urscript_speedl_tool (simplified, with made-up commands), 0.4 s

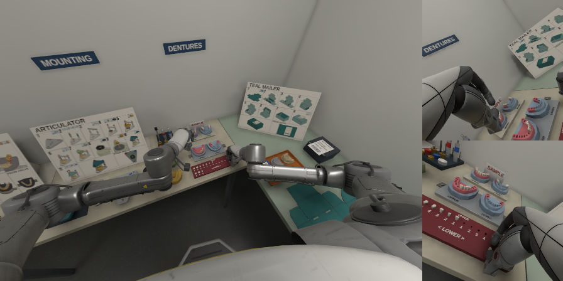R 104 668 436, -14 99 -3, -32 -2 95, 3, tips 17 37 122, 18 65 124, 7 47 80, -11 44 71. L -93 503 433, 16 86 49, -27 52 -81, 0, tips 18 -39 122, 19 -63 124, 7 -47 80, -11 -43 71. Base. Head -12 48. Camera 1526, 0 75 66, 100 0 0

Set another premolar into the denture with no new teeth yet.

right: speedl(in_tool([-0.002, -0.001, 0.014, 0.00, 0.00, 0.00]), a=5)
right: rq_move(248)
right: set_thumb([0.000, 0.000, 0.000])
right: set_index([0.000, 0.000, 0.000])
right: set_middle([0.000, 0.000, 0.000])
right: set_ring([0.000, 0.000, 0.000])
left: speedl(in_tool([0.001, 0.000, 0.000, 0.00, 0.00, 0.00]), a=5)
left: rq_move(255)
left: set_thumb([0.000, 0.000, 0.000])
left: set_index([0.000, 0.000, 0.000])
left: set_middle([0.000, 0.000, 0.000])
left: set_ring([0.000, 0.000, 0.000])
set_base([0.000, 0.000, 0.000])
set_head([0.00, 0.00])
